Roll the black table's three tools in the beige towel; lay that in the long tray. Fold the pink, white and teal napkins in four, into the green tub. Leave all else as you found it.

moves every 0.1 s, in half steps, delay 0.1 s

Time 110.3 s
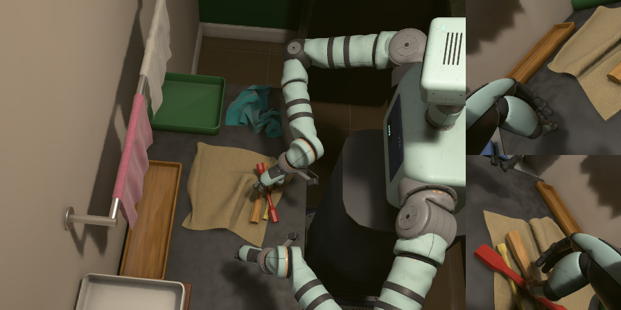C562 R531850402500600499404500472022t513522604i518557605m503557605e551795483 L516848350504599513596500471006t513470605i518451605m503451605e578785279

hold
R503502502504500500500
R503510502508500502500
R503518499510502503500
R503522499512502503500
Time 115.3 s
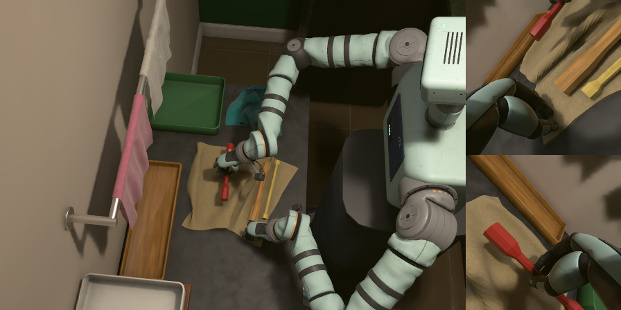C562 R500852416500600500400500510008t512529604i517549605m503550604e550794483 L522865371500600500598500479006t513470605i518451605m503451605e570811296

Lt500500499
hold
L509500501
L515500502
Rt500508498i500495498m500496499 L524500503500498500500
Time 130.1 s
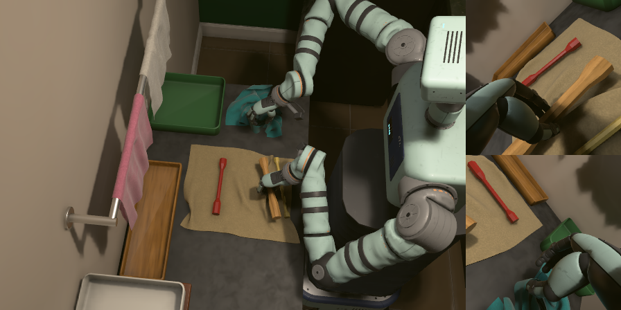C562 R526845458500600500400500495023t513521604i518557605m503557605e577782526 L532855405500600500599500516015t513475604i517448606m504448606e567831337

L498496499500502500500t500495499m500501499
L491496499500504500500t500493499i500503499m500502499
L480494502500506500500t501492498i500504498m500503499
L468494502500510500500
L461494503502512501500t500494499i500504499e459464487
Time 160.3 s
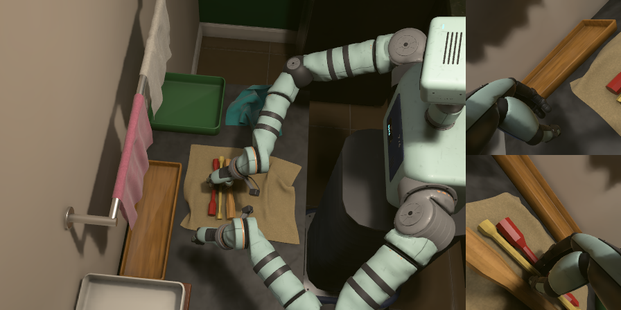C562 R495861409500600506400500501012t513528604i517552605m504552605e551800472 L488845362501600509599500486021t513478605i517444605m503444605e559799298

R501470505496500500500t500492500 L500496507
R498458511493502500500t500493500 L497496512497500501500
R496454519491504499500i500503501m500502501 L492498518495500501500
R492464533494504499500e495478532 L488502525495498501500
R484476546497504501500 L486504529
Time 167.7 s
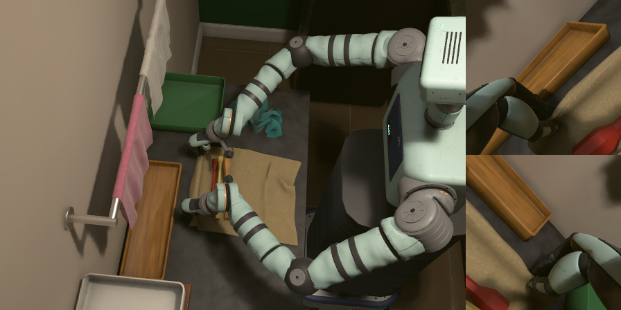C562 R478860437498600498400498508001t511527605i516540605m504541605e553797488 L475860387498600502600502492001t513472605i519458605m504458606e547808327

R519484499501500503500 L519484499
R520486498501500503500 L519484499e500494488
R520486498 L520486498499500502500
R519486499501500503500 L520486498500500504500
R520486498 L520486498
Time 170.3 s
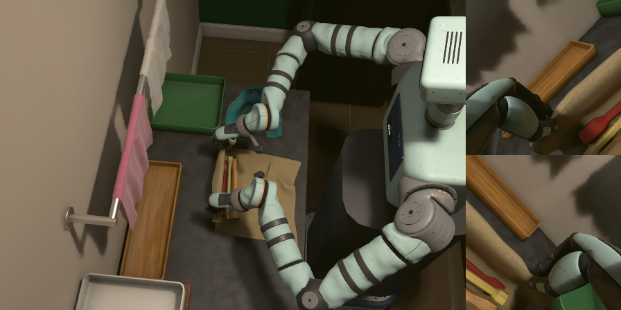C562 R496846436487599499401487508001t511527605i516540605m504541606e559796501 L493846385487599503599513492001t513472605i519458605m504458606e553809314

R506498501501500503500 L507498500501500503500
R510498499 L512498500501500505500
R515500497501500505500 L515500497500500507500
R520500498499500509500 L520500498500500507500
R522502499499500509500 L524502498499500509500
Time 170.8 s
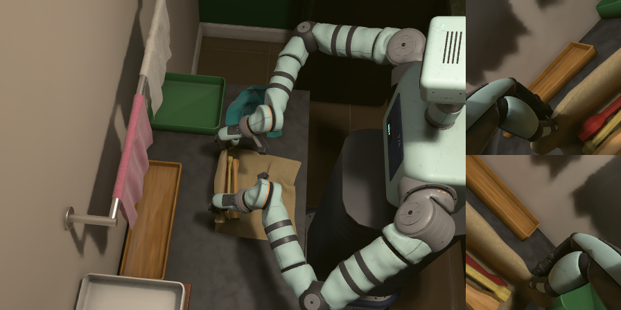C562 R498847435483599500402483508001t511527605i516540605m504541606e560797501 L495847385483598503598517492001t513472604i519458605m504458606e555811313

R522504499501500510500 L524504498501500510500
R523506497501500510500 L523506497501500510500e512508488
R522506499502500508500 L524506498499500509500
R520508498502500508500 L522506499499500509500
R517508498501500510500e507510500 L520508498501500510500
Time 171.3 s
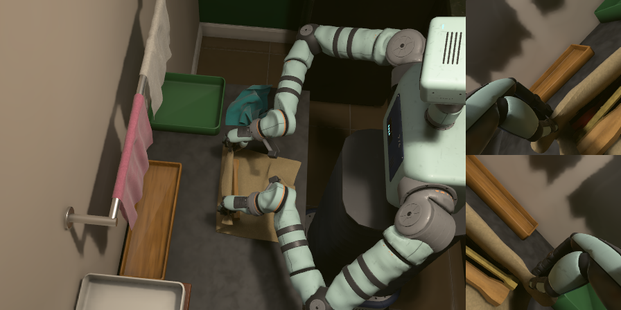C562 R503849435474597501404475508001t511527605i516540605m504541606e563801503 L501848385474597503596526492001t513472604i519458605m504458606e559814310

R517510498499500509500 L522510499502500508500
R517510498499500509500 L522512499500500507500
R515512497501500510500 L519512499499500509500
R514514499502500508500 L517512498501500510500
R514514499500500507500 L517514498502502508500
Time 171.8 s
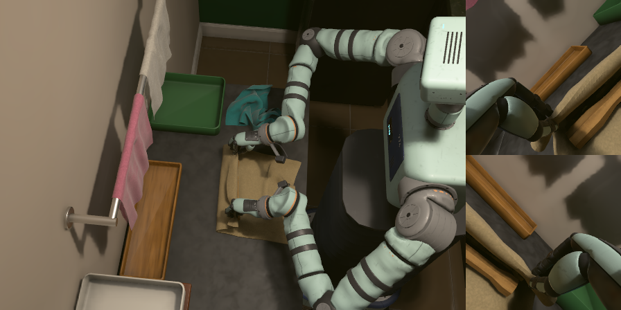C562 R507852434466594501406466508001t511527605i516540605m504541606e566806503 L505852384466594504594534493001t513472604i519458605m504458606e564817309

R514514499500500507500 L517516498500502507500
R513514498500500507500 L513514498500500507500
R510514499501500505500 L512512500501500505500
R507510500500500504500 L509510501500500504500
R504506500 L504506500
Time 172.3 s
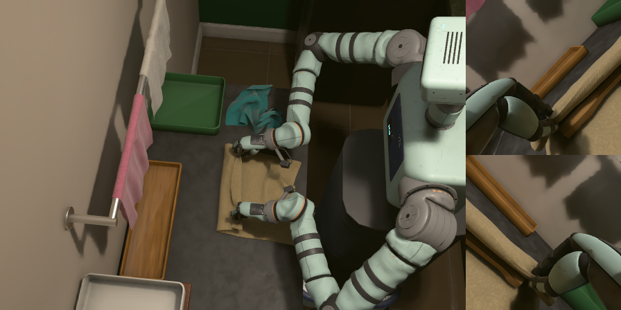C562 R509857434461592502408461508001t511527605i516540605m504541606e568810502 L508857384461592505591540492001t513472604i519458606m504458606e568820308

L504502500
R502500501
hold
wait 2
Rt503516495i500491496m500496497 Lt501486495i498509496m500504497
Rt502507498i501503500m500504499 Lt500495498i499498499m499496498
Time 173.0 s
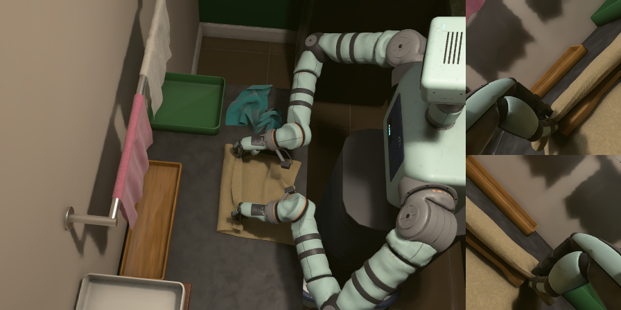C562 R510857434460592501409460508001t511527605i516540605m504541606e569811502 L509857384460592505591540492001t513472604i519458606m504458606e569821308

Rt502498500i502508500m500512500 Lt500503500i499491500m499490499
Rt502495500i502514501m500513500 Lt500506500i499487500m500489499
Rt501493500i502513499m500511499 Lt500508501i499488499m500489500
Ri501512499m500505499 Lt500505500i499492499m500494500
Rt500498500i501508499m500501500 Lt500502500i500498500m500498500
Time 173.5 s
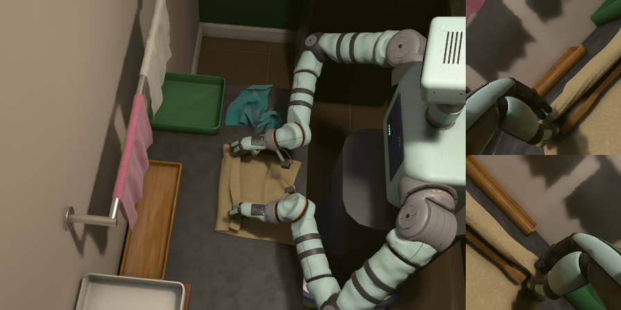C562 R510858434460592501409460508019t513523604i518555605m503555605e569811502 L509857384460592505591540492020t513477604i518444605m504445605e569821308

hold
Rt500501500 Li500499500
Ri500500501 Lt500495500i500501500m500501500
Ri500499501 Lt500491498i500503499m500502499
Ri499498501 Lt500489497i500505498m500503499
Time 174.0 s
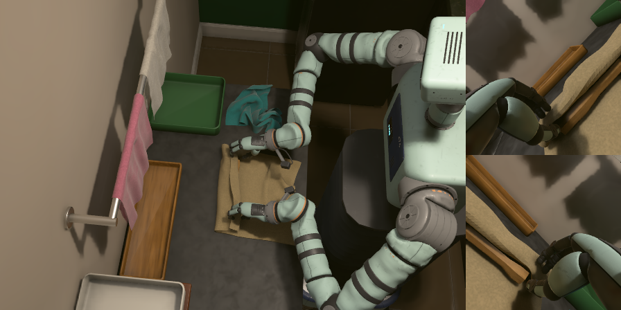C562 R510858434460592501409460508023t513523604i518560605m503556605e569811502 L509857384460592505591540492019t513476604i518443605m504444605e569821308

Ri499497500 Lt500493498i500504499
Rt500497500i499499500m500503500 Lt500498500i500501500m500501500
R503492499t500495500i500503500m500505500 L503492499t500502501i500499501m500499501
R507482500500500496500i500504500 L505482499500500496500t500507502i500496501m500496501
R512472500501500491500i500504500e491484507 L511472497501500491500t500512502i500494501m500494501
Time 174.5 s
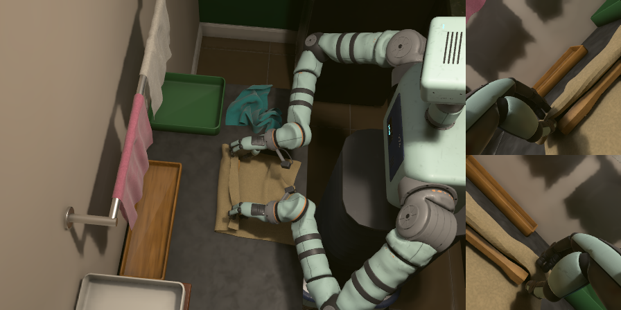C562 R510857434461592501408461508027t513520604i518560605m503559605e569811502 L509857384461592505591540492011t513469603i518446605m504446605e569821308

R515464497498500487500i500501500e490480508 L514464496498500487500t500512501m500494500e490488494
R519462499496500486500i500499500e493484508 L517462494499500486500i500496500m500496500e490486494
R523464500497502485500 L521464492499500486500e495488493
R526466499497502485500 L524466491499498486500e497492494
R528468500499502486500 L526468487500498484500
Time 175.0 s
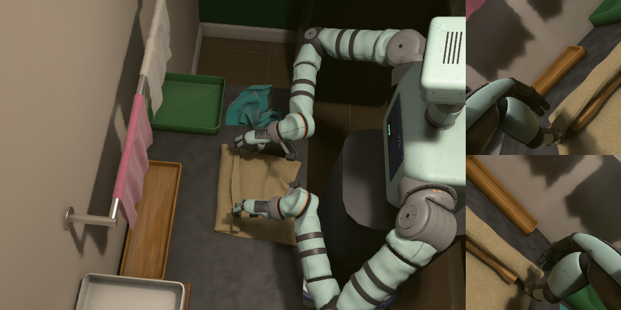C562 R515848434473596500404473509030t513518604i518561605m503561605e568807504 L514848382472596505596528492030t513482604i518439605m503440605e567818306

R531474499499502486500 L529474487500500484500
R533478499497502485500 L529478487500500484500
R536484498497502485500 L531484490499500486500
R539492497499504486500 L533492491498498487500
R539498497500506488500 L535500492496498486500
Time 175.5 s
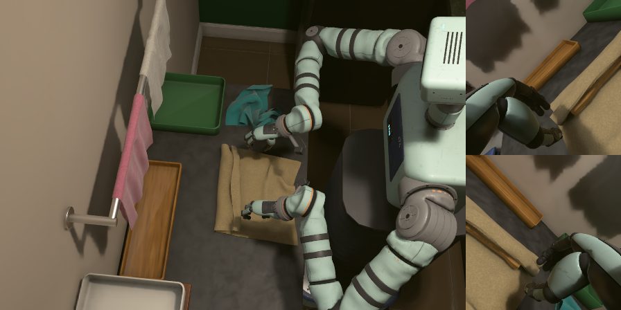C562 R524843433486599498402487511030t513518604i518561605m503561605e568806505 L522843379486599505599514493030t513482604i518439605m503439605e568817304

R540502496500506488500e501510494 L535504492497498489500
R540506496499504490500 L534506494499498490500
R538510494501504491500 L533508496499498490500
R535512495501504491500 L529512498498500492500
R530512497500504493500 L524512498497500494500
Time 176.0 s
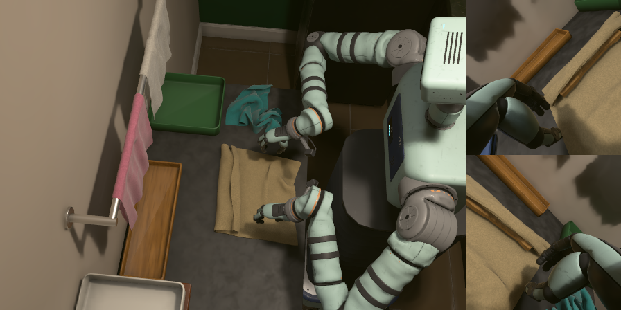C562 R535845432496600498401496516030t513518604i518561605m503561605e570810503 L531845377496600503600504494030t513482604i518439605m503439605e571819303

R523512497501502494500 L520510498499500495500
R515508497500502496500 L513508498
R510504499 L507504500499500497500
hold
hold
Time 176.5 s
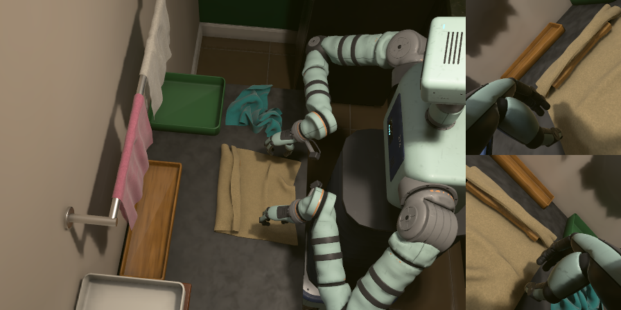C562 R539848431500600498402500518030t513518604i518561605m503561605e571814502 L535848377500600502600500494030t513482604i518439605m503439605e574821303

R491492499500498500500 L493492505e488494505
R480488498499496502500 L483488509502498501500e482492508
R470486499497494501500 L474486513
R463486499497492501500 L466484515503500499500
R459486499497492501500 L465486516504500500500
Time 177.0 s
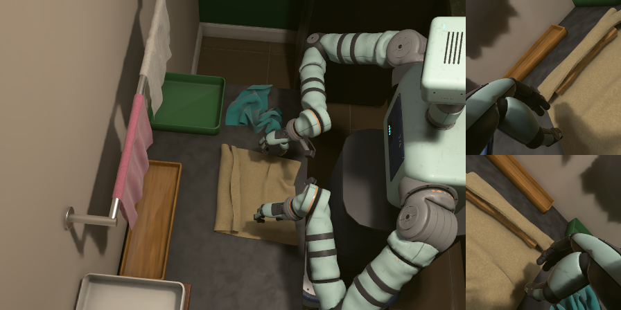C562 R534846431500600497401500514030t513518604i518561605m503561605e570811503 L530846379500600503600500495030t513482604i518439605m503439605e570820305

R457488498496492500500 L465488516
R457492498496492500500 L463492515502498501500
R456492500496492502500 L463494515504498500500
R458494501496492502500 L464494514
R459496499497492501500e488484500 L465496512
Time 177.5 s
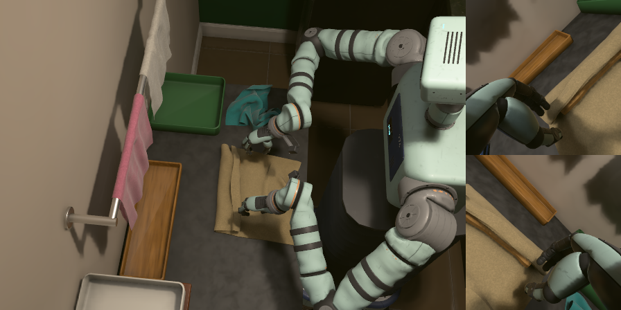C562 R521844431500600494400501507030t513518604i518561605m503561605e567806503 L519844383501600506600499496030t513482604i518439605m503439605e564818310

R459498499e487486495 L467500513502500501500
R459502499e487492490 L465502512
R457504498499500502500 L466508510
R460510497 L469512510
R470518499 L477522507
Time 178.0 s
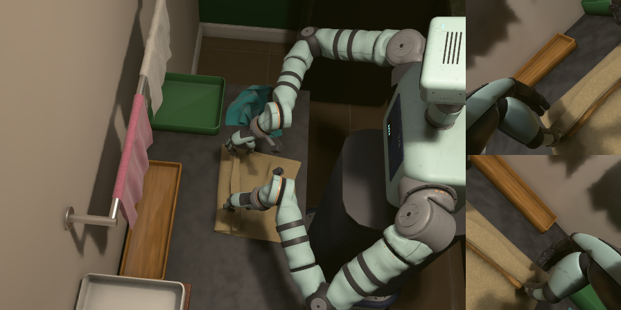C562 R509846430501600493400501504030t513518604i518561605m503561605e563803501 L509846386501600507600499496030t513482604i518439605m503439605e560817314

R481524501 L485530505
R493528500 L495532501
R500528500 L500530500
R503522499 L504522500
R503514499 L503514499
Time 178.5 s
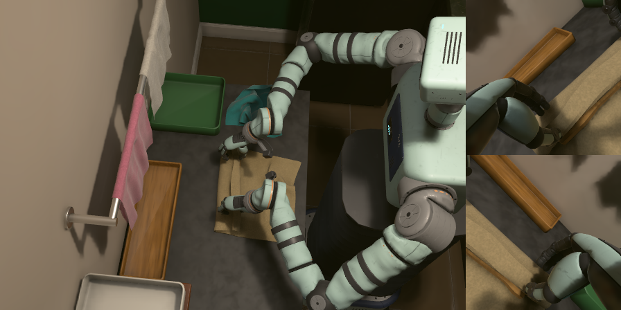C562 R505853430500600493400501504030t513518604i518561605m503561605e563806499 L506855387501600507600500496030t513482604i518439605m503439605e560819316

R503506499 L502506501
hold
hold
hold
R506496501 L507496500
R512498500 L513498498
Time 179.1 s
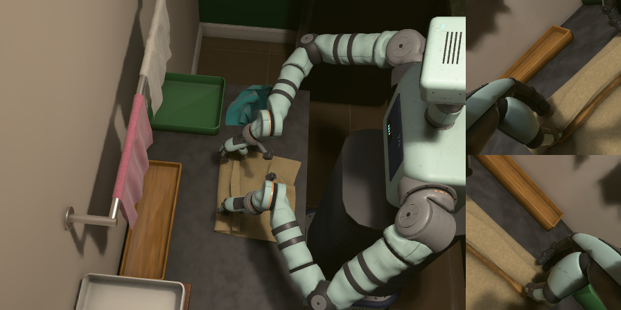C562 R505855430500600493400500504030t513518604i518561605m503561605e564807498 L506856387501600507600500496030t513482604i518439605m503439605e561820316

R519498499 L518498497e504498493
R522498499 L523498497e504500493
R523498497 L524498498e507504495
R523500497 L524498498e509506496
R524500498 L523498500e509504496
